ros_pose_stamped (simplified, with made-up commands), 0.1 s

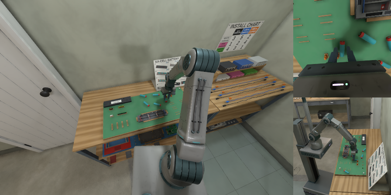R 570 -39 66, -1 0 -100, -25 97 0, 28. Base. Camera 2 149 720, 66 -1 -75, -2 -100 0
pose: {position: {x: 0.5705, y: -0.0392, z: 0.0662}, orientation: {x: 0.125, y: -0.992, z: 0.000, w: 0.003}}
gripper: {position: 0.0280}
base: {forward: 0.0000, left: 0.0000, turn_left: 0.000}

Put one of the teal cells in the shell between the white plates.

pose: {position: {x: 0.5810, y: -0.0373, z: 0.0597}, orientation: {x: 0.076, y: -0.997, z: 0.001, w: 0.003}}
